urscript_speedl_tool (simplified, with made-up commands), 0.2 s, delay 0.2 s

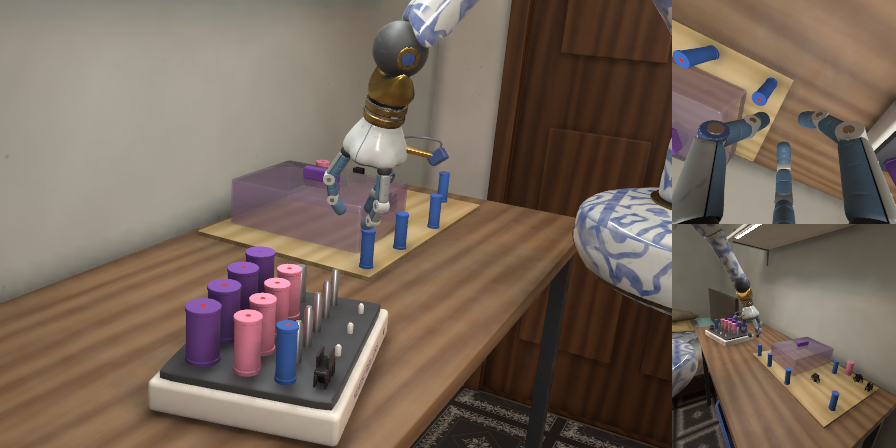R 55 331 1074, -14 96 22, -60 9 -80, 38, tips 0 -27 146, 24 13 147, -24 13 146. Base. Camera 445, 2 31 95, 100 -6 0

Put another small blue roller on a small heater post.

speedl(in_tool([-0.012, -0.052, 0.038, 0.06, -0.09, 0.24]), a=5)
rq_move(186)
set_thumb([0.000, 0.000, 0.000])
set_index([0.000, 0.000, 0.000])
set_middle([0.000, 0.000, 0.000])
set_base([0.000, 0.000, 0.00])
